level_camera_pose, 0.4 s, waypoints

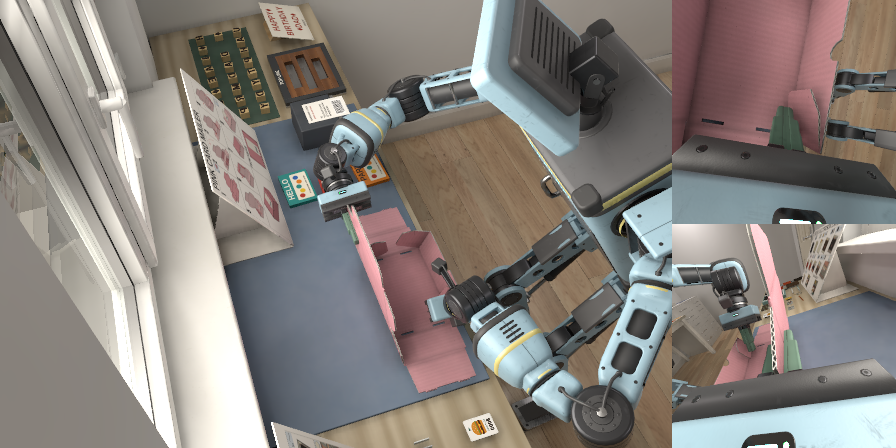R -1 1179 890, 30 14 -94, -95 10 -28, 2. L 183 1293 776, -12 88 45, 96 0 27, 0. Base. Camera 1326, -3 79 62, 100 4 0
R500795472530514406405510472002 L546823444488588545596500527000 B500500500

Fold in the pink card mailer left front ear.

R500796472529514405405510472000 L535824434488588545596500527000
